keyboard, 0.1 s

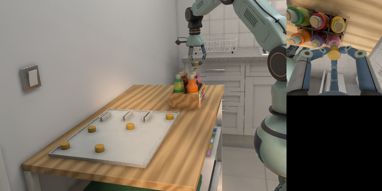R 260 273 1495, 0 100 0, 62 0 79, 29, tips 0 -23 146, 20 11 145, -19 11 146. Base. Camera 478, -2 28 96, 100 8 0

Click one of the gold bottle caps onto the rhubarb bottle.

> f5 x15 thumb 0 -2 1 index 3 1 1 middle -2 2 1
